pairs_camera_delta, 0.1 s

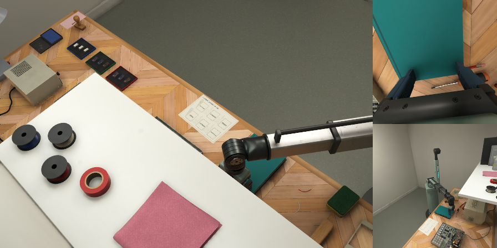R 174 211 1371, 13 57 81, 71 52 -48, 94. Camera 1297, -13 -57 -81

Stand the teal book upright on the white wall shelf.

position x=-1 y=+1 z=+13 rotation rx=+0.4 ry=+1.7 rz=+2.4 grip=+1
